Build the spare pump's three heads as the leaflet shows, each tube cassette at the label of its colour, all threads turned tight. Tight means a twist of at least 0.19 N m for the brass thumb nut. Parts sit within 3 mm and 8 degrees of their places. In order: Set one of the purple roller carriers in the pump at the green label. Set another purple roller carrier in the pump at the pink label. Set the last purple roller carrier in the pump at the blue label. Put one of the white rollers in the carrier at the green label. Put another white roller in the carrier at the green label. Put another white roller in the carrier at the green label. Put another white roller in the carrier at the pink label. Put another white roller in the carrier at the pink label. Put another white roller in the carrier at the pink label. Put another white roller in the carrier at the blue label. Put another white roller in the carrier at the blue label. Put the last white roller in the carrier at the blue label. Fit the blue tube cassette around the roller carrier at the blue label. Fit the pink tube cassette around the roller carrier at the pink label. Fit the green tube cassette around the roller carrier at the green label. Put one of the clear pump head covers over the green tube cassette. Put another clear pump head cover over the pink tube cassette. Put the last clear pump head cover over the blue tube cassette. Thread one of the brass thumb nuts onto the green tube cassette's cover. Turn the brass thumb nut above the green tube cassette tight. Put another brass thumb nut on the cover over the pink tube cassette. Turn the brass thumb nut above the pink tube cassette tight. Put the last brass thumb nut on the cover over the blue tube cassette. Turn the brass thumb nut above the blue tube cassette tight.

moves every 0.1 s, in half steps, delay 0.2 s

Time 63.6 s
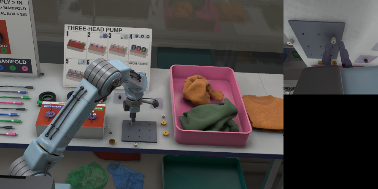C537 R508782575500600500476500597019e479684516

R500504500
R500510500
R500518500
R500520500
R500518500
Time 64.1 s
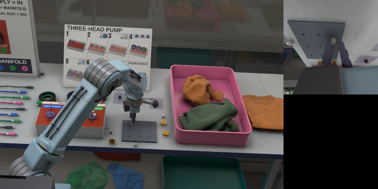C537 R509784575501600500476500597019e480685516

R500514500
hold
hold
hold
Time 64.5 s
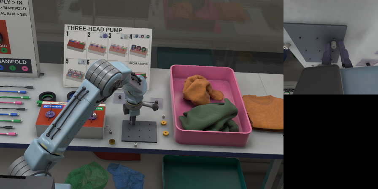C537 R509787575501600500476500597019e481686517

R500500500502500499481
hold
R500500500500500500500
hold
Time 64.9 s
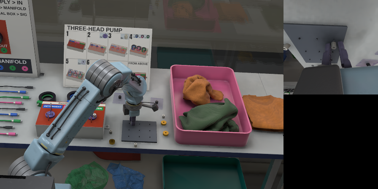C537 R509787575501600501476500597012e481686517

hold
hold
R493490499
R480472497
